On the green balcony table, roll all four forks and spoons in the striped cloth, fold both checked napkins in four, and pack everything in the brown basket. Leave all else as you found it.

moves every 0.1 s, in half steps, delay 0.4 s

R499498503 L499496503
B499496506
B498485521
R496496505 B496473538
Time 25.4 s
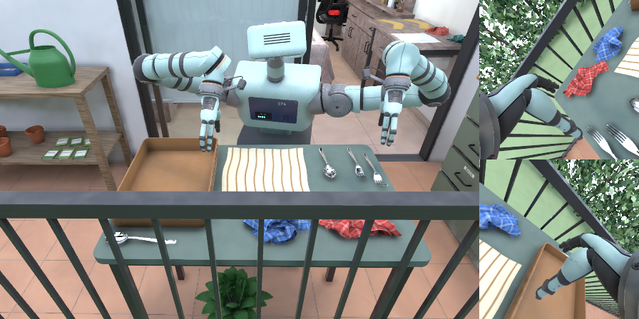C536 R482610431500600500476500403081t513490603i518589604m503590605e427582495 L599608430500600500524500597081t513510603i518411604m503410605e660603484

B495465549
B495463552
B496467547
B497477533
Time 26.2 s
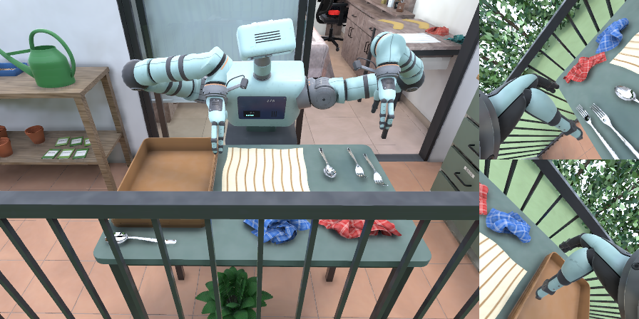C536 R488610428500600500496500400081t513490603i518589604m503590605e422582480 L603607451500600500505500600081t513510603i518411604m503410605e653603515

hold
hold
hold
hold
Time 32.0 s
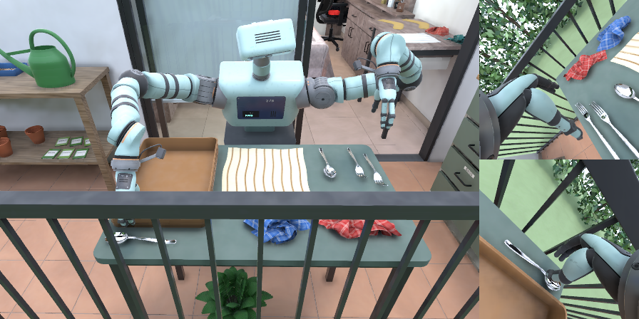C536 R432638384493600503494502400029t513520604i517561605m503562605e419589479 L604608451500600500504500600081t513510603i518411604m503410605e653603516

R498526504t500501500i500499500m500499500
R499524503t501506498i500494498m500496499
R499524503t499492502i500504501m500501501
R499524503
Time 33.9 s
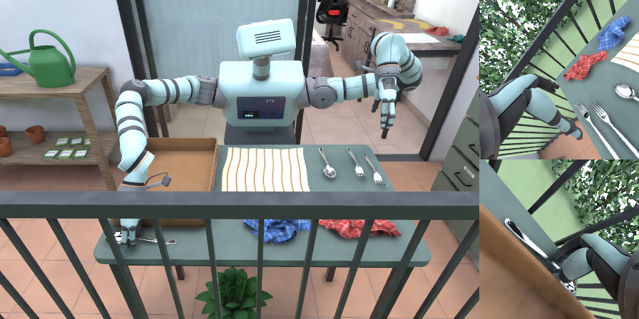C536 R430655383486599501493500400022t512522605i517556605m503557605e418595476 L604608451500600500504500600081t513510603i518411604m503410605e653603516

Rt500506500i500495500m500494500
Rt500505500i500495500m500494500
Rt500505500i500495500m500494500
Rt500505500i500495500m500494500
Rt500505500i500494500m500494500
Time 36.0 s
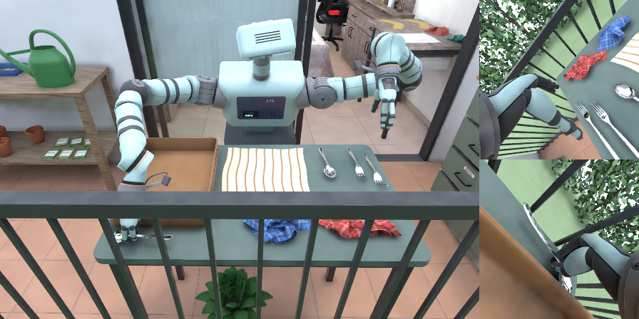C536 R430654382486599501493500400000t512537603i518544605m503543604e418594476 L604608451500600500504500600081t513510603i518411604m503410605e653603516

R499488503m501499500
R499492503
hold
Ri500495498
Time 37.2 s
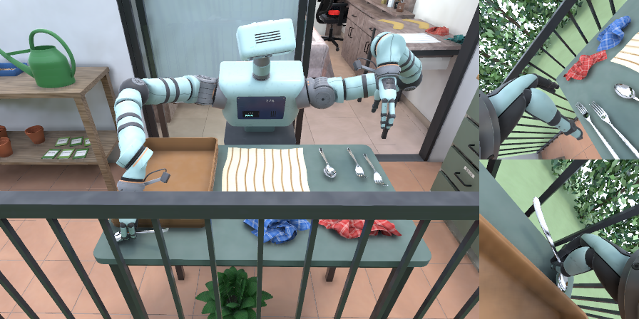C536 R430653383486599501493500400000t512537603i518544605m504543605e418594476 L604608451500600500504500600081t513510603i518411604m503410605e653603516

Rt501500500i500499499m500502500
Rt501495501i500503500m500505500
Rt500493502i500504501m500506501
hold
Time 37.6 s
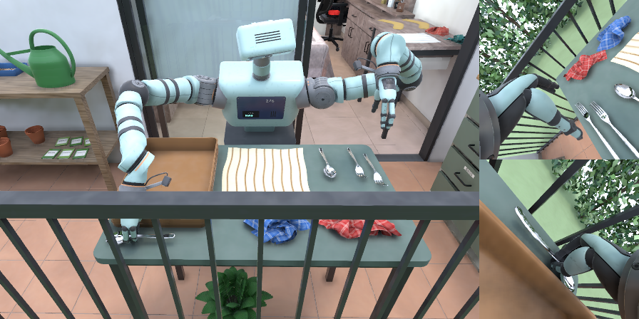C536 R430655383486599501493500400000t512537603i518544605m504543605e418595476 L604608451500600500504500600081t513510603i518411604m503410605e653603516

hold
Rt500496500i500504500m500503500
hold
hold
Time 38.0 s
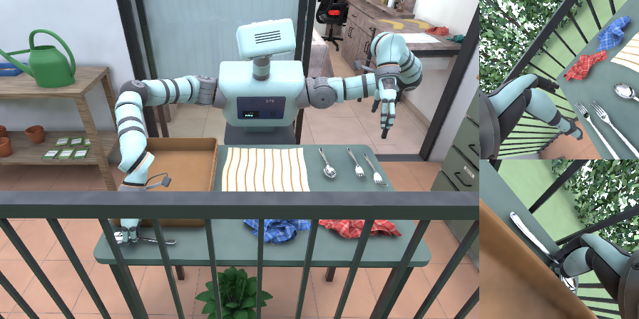C536 R430655383486599501493500400004t512531604i518548605m504548605e418595476 L604608451500600500504500600081t513510603i518411604m503410605e653603516

hold
Rt500496500i500504500m500504500
hold
hold
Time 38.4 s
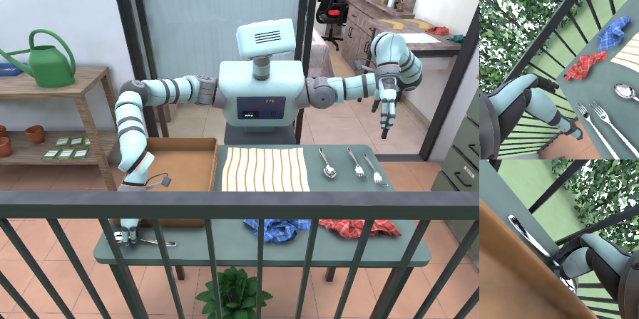C536 R430655383486599501493500400011t512528604i518551605m504551605e418595476 L604608451500600500504500600081t513510603i518411604m503410605e653603516

Ri500501500
hold
hold
R499484503
R499472503
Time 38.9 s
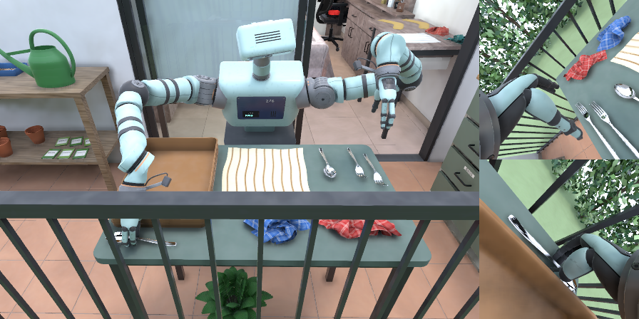C536 R430655383486599501493500400018t512524604i518555605m504555605e418595476 L604608451500600500504500600081t513510603i518411604m503410605e653603516

R499468503
R499468503
R500468504
R500466504
R499466505
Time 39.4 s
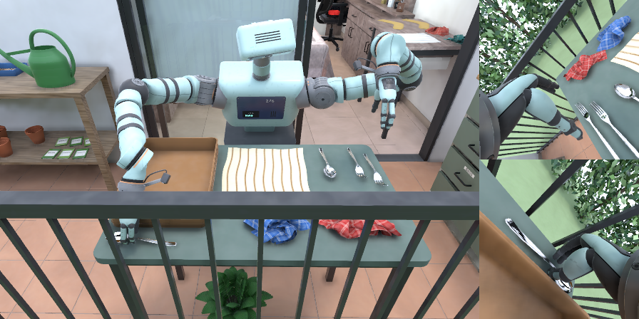C536 R430651383486599501493500400018t512524604i518555605m504555605e418593477 L604608451500600500504500600081t513510603i518411604m503410605e653603516

R497468506
R498478504
hold
hold
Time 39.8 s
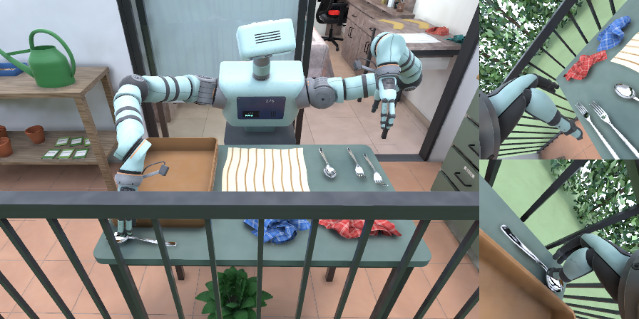C536 R430644383486599501493500400018t512524604i518555605m504555605e418591478 L604608451500600500504500600081t513510603i518411604m503410605e653603516

hold
Rt500499500i500502500m500499500
Rt500492502i499510502m500493495
Rt500480502i497522502m500483480
Rt501472500i496528499m501482465
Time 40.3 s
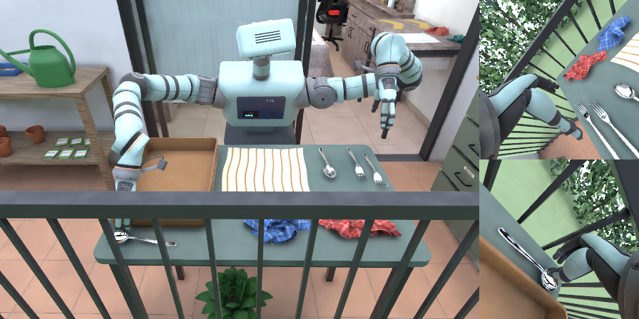C536 R430642383486599501493500400018t512524604i518555605m504555605e418590478 L604608451500600500504500600081t513510603i518411604m503410605e653603516

Rt501473497i496524496m501490468
Ri498514496m500498479
Rt500489497i499506498m501500492
Rt500493498m500500496
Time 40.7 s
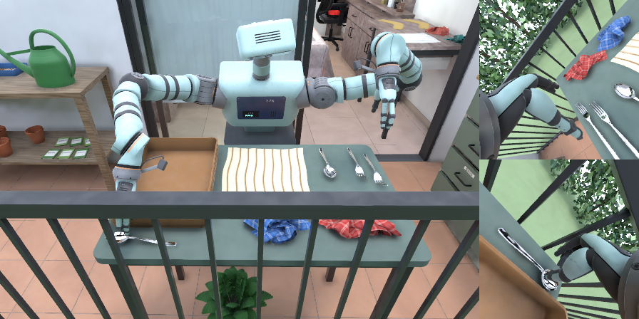C536 R430642383486599501493500400037t512507607i515575608m504538586e418590478 L604608451500600500504500600081t513510603i518411604m503410605e653603516

Rt500498499m501500497
hold
R499500503499500498500t500506502i500494502
R497502502500502496500t500510501i499489498
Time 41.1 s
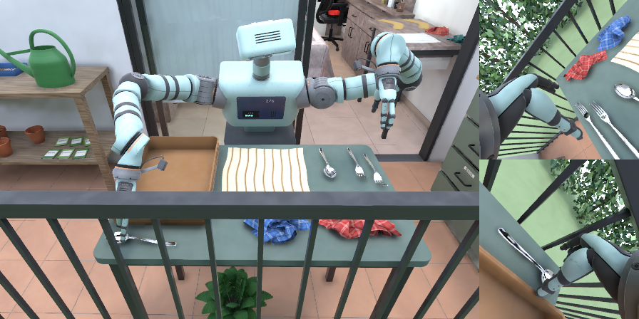C536 R430642383486599501493500400060t513489603i513588604m505536565e418590478 L604608451500600500504500600081t513510603i518411604m503410605e653603516

R494504501499504494500t500513496i500488495
R494504501499504494500t500512492i500489488
R494508501500502496500t500515489i500491488
R496502500t500512490i500490492
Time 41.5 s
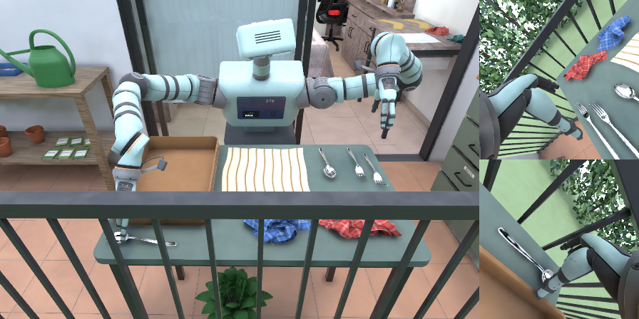C536 R430642383488599501492500400055t513492604i513583606m506536563e418590478 L604608451500600500504500600081t513510603i518411604m503410605e653603516

Rt501512493i501490496
Rt501511497i501491499
Rt501508499i501492500
Rt501509499
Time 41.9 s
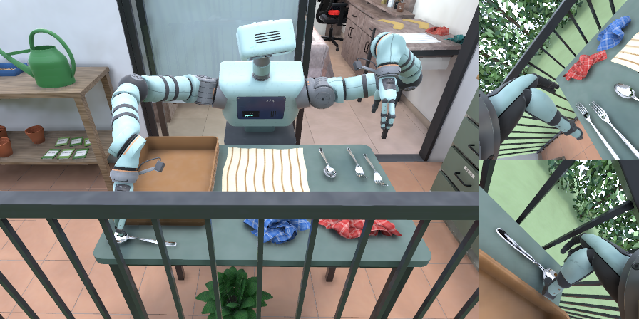C536 R429644383491600501491500400032t513508594i513568592m506536563e417591478 L604608451500600500504500600081t513510603i518411604m503410605e653603516

Rt501507500i501495500
Rt500499499i501496498m500500499
Rt500496500i500498500m500501500
Rt501500500
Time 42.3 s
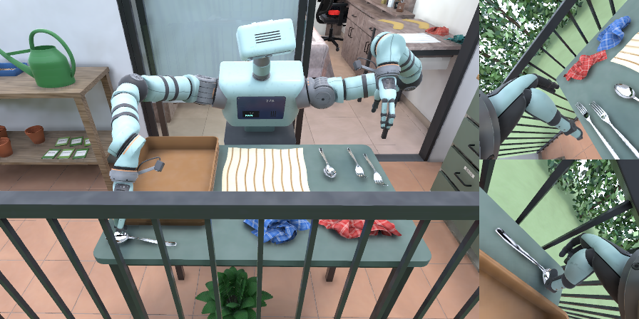C536 R429643383491600501491500400015t514519591i514558592m506536563e417591478 L604608451500600500504500600081t513510603i518411604m503410605e653603516

Rt501503500
Rt500504500
Rt500505498i501494498m500500499
Rt500501500i500500501m499500500
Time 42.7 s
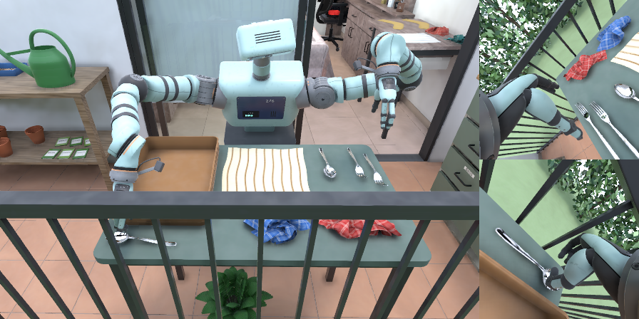C536 R429643383491600501491500400013t514520590i515555591m506537562e417591478 L604608451500600500504500600081t513510603i518411604m503410605e653603516

Ri500501500
hold
hold
hold
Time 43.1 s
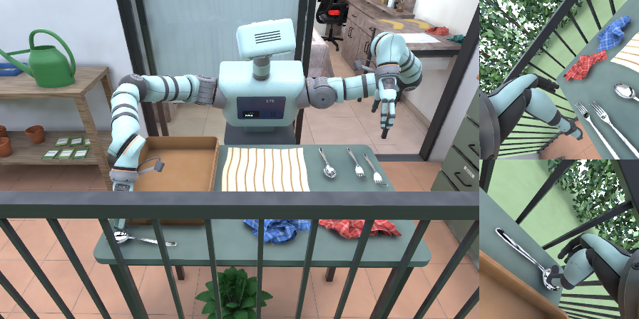C536 R429643383491600501491500400007t515525590i515552591m505537562e417591478 L604608451500600500504500600081t513510603i518411604m503410605e653603516

R499508503
R498520501502500499500
R496524500
R497522502502502499500
R498520501502502499500
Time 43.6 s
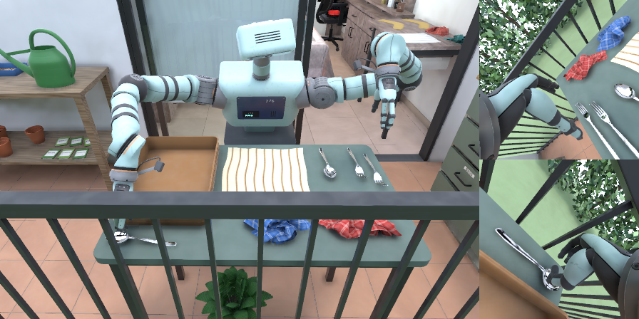C536 R429644383491600501491500400010t515524590i515555591m505537562e417592478 L604608451500600500504500600081t513510603i518411604m503410605e653603516

R498518501503500501500
R499516503
R500516504
R500516504
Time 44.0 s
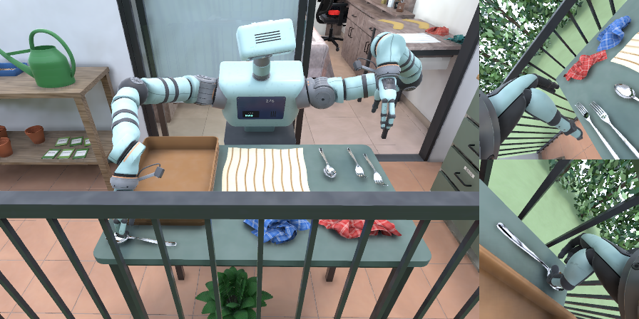C536 R428649383492600502490501401010t515524590i515555591m505537562e418594477 L604608451500600500504500600081t513510603i518411604m503410605e653603516

R499514503
R499512503
R500510504
hold
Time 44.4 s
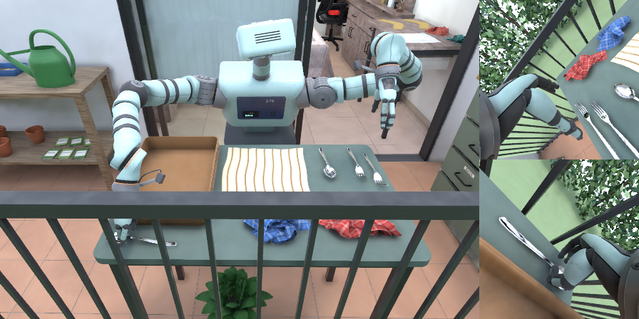C536 R428654383491600503490503401010t515524590i515555591m505537562e418596476 L604608451500600500504500600081t513510603i518411604m503410605e653603516

R499500503
hold
hold
R499496503
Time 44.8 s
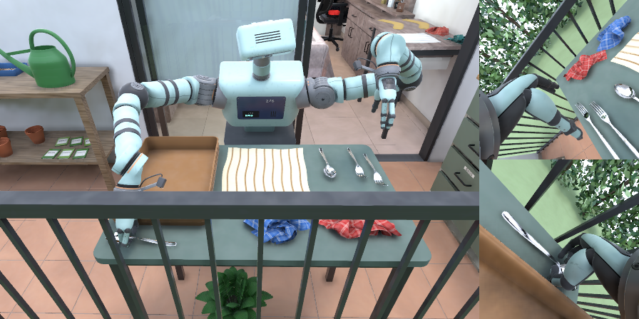C536 R428657383491600503490502401010t515524590i515555591m505537562e417597476 L604608451500600500504500600081t513510603i518411604m503410605e653603516

R499494503t500503500i500498500
Rt500505500i500495500
hold
Ri501495500
Ri501495500
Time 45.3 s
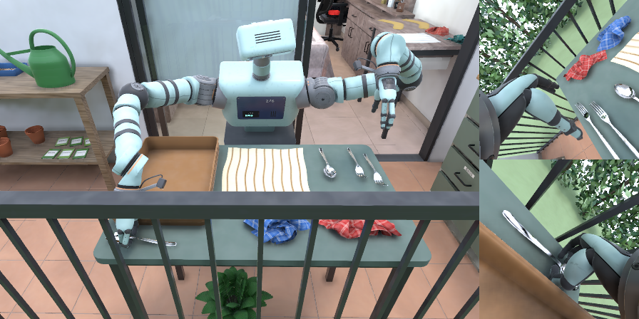C536 R428657383491600503490503401009t515524590i515554591m505537562e417597476 L604608451500600500504500600081t513510603i518411604m503410605e653603516

Rt500501500i501495500
Rt500502500i500495500
Rt500503500i500495500
Rt500504500
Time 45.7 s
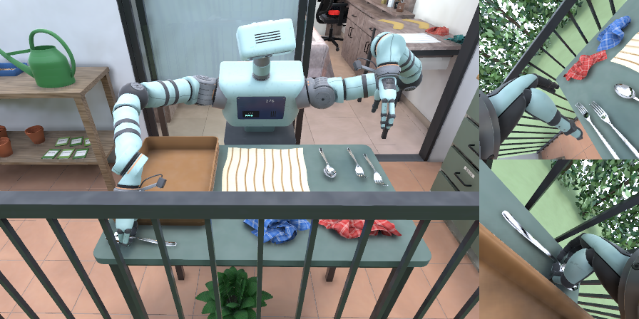C536 R428657383491600503490502401002t515529590i516549592m505537562e417597476 L604608451500600500504500600081t513510603i518411604m503410605e653603516

Rt500501499i500499499
Rt501503498i501497497m501500498
Rm501500497
Rt500504498i501496498
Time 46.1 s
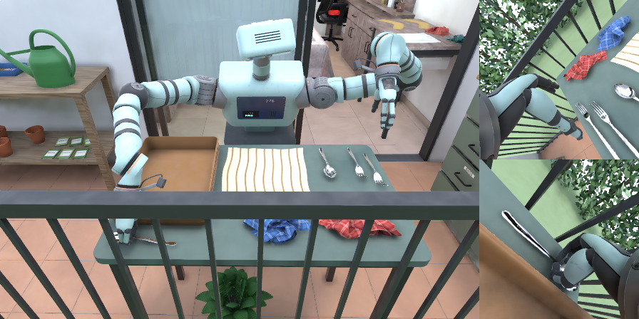C536 R428657383491600503490502401000t515530591i516545592m505537562e417597476 L604608451500600500504500600081t513510603i518411604m503410605e653603516

Rm500500497
hold
Rm500500497
hold
R499496503
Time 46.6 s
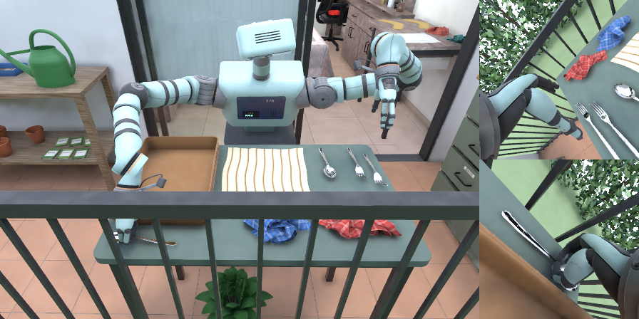C536 R428657383491600503490502401000t515531590i516544591m506537559e417597476 L604608451500600500504500600081t513510603i518411604m503410605e653603516

R499490503m500500498
R501484502
R502482503
R500480504
R499480503
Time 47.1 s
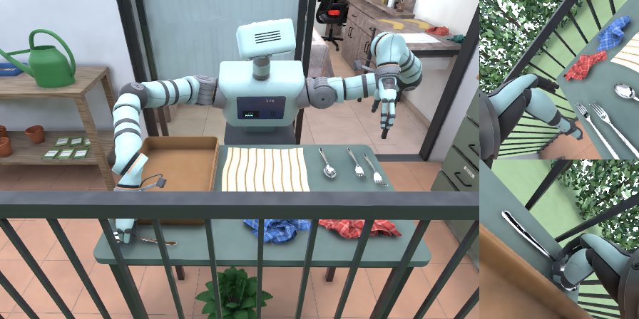C536 R428657383491600503490503401000t515531590i516544591m506537556e417597476 L604608451500600500504500600081t513510603i518411604m503410605e653603516

R499482503
hold
hold
R501496502
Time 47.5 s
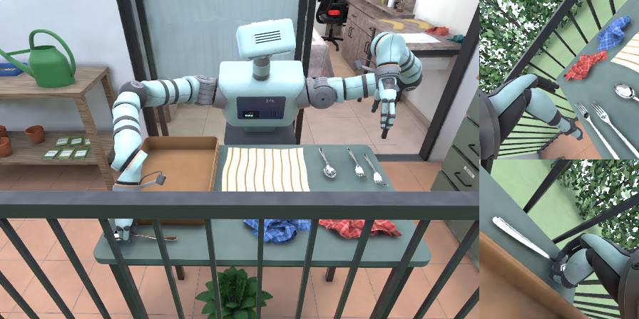C536 R428653383491600503490502401000t514531590i516544591m506537555e417595477 L604608451500600500504500600081t513510603i518411604m503410605e653603516

hold
hold
R500488504
R500480504
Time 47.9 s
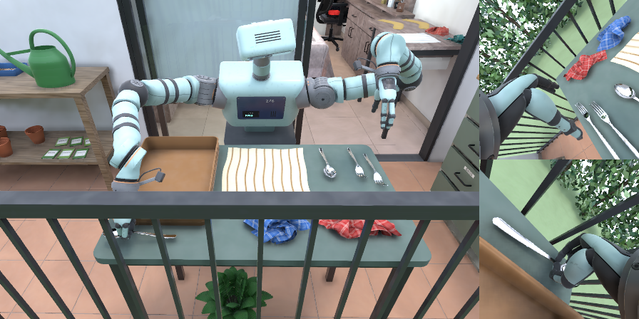C536 R428652383491600503490503401000t514531590i516544591m506537555e418595477 L604608451500600500504500600081t513510603i518411604m503410605e653603516

R502476503
R502476503
R502476503
R502478503
R499486503
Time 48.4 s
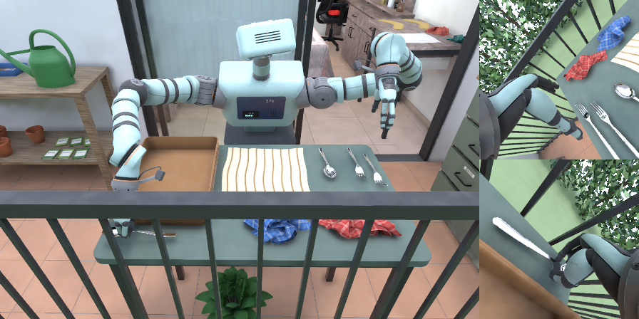C536 R428649383491600503490502401000t514531590i516544591m506537555e418594477 L604608451500600500504500600081t513510603i518411604m503410605e653603516

hold
hold
hold
R503476505
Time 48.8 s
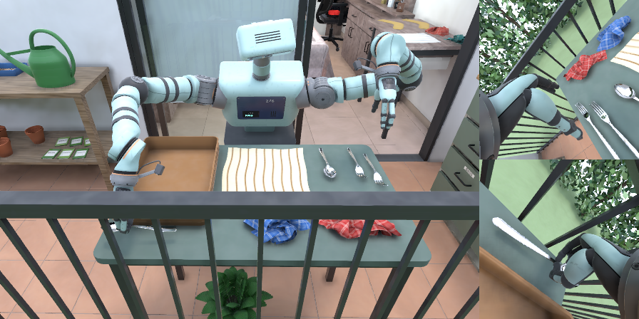C536 R429645383491600503490502401000t514531590i516544591m506537555e418592477 L604608451500600500504500600081t513510603i518411604m503410605e653603516

R507456508497500499500
R509452511496502500500t502504498i500497499m500501499
R511456512496502500500e506480506
R514464513497500499500e507480505
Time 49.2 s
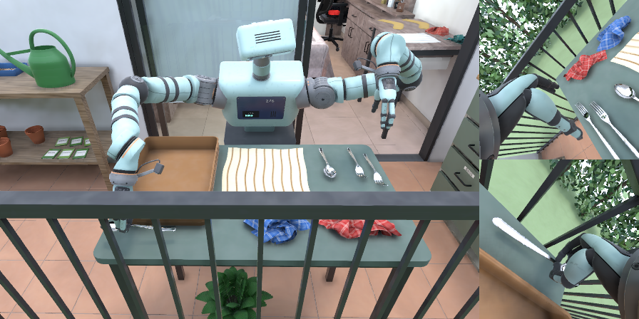C536 R429645383491600504490503401000t514531590i516544591m506537555e418592478 L604608451500600500504500600081t513510603i518411604m503410605e653603516

R517470513497500499500
R522476518
R527482519501498497500
R536484523500498496500
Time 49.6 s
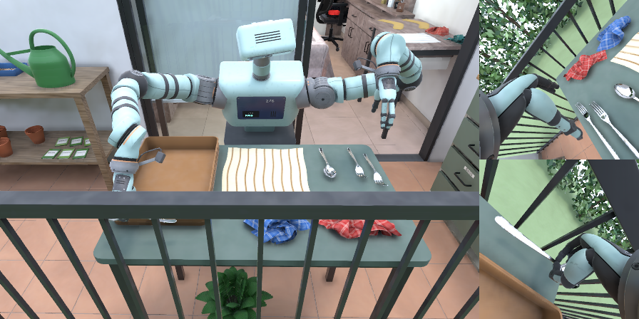C536 R431636384491600501489500401000t515531590i516544592m506538554e418588480 L604608451500600500504500600081t513510603i518411604m503410605e653603516

R544486528500500496500
R551486533500500496500
R558488533501498495500
R561490534
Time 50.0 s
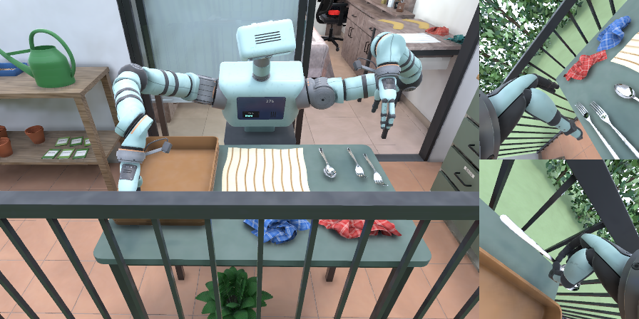C536 R437631388493600500490499400000t515531590i516544592m506538554e417584483 L604608451500600500504500600081t513510603i518411604m503410605e653603516

R562490536502498496500
R565490536501498495500
R564492535
R558494533500500496500
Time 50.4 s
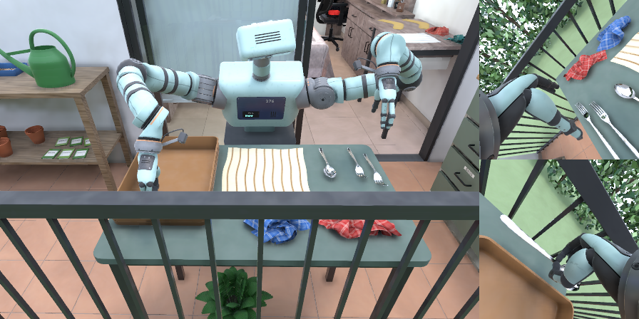C536 R449629394496600500491499400000t515531590i516544592m506538554e418580485 L604608451500600500504500600081t513510603i518411604m503410605e653603516

R555496531501500495500
R554496529
R550496527501498497500
R550498527500498496500
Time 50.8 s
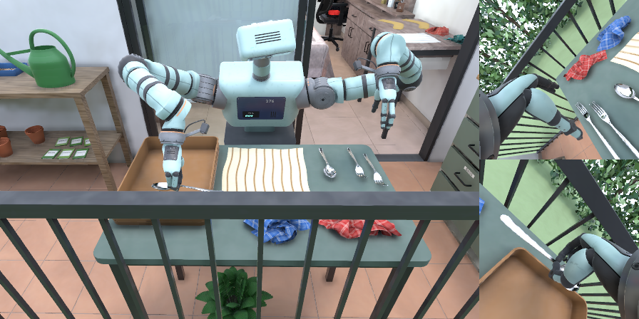C536 R462628401498600500492500400000t515531590i516544592m506538554e419578485 L604608451500600500504500600081t513510603i518411604m503410605e653603516

R550500527
R547500526
R547500526501498497500e525488490
R547502526500498496500
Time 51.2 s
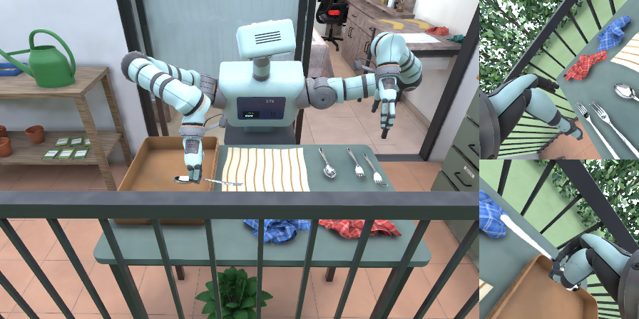C536 R474627407501600500492500400000t515531590i516544592m506538554e422576484 L604608451500600500504500600081t513510603i518411604m503410605e653603516

R546502524
R546504524501498497500
R546504524501498497500
R545506522
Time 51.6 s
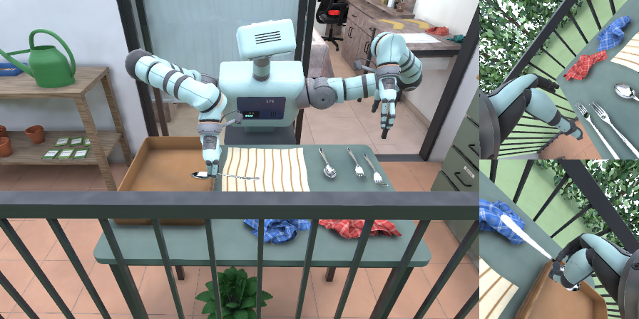C536 R486628413503600500493501400000t515531590i516544592m506538554e428573482 L604608451500600500504500600081t513510603i518411604m503410605e653603516

R545506522498498497500
R545506522500498496500
R543508523
R544510521501498497500
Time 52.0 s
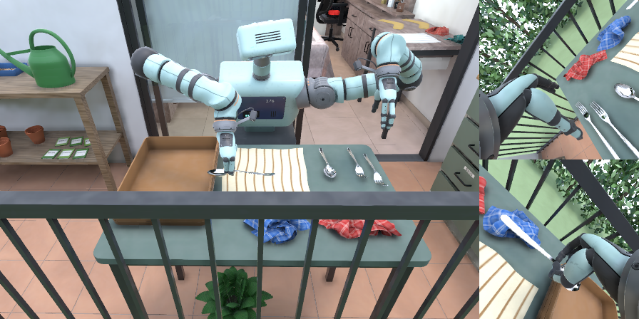C536 R497630418504600500494501400000t515531590i516544592m506538554e434571479 L604608451500600500504500600081t513510603i518411604m503410605e653603516

R541508520
R523504512499500498500
R506500506
R498498504
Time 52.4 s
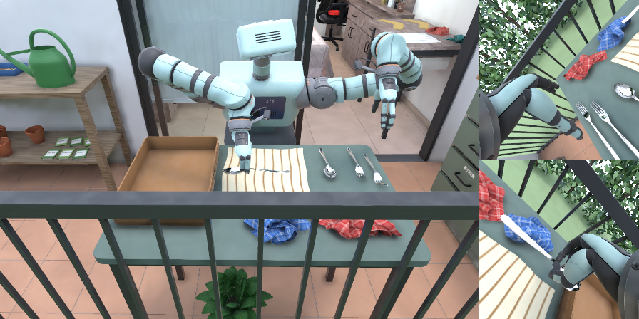C536 R508632422506600500495501400000t515531590i516544592m506538554e440571477 L604608451500600500504500600081t513510603i518411604m503410605e653603516

hold
hold
hold
B496500500
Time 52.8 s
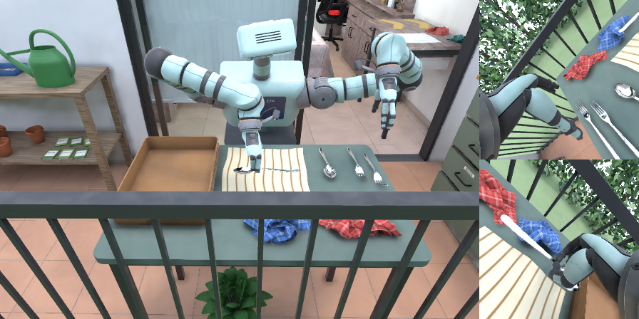C536 R513634424507600500495500400000t515531590i516544592m506538554e443571476 L604608451500600500504500600081t513510603i518411604m503410605e653603516

B485501500
B470502500
B457503500
B449504501
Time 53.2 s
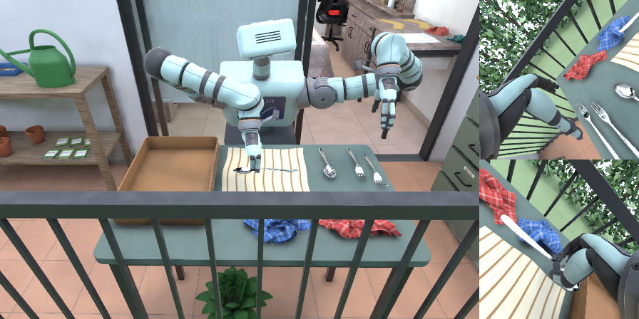C536 R513634424507600500495501400000t515531590i516544592m506538554e443571476 L604608451500600501504499600081t513510603i518411604m503410605e653603517

B446504501
B448504500
B455503500
B467502500
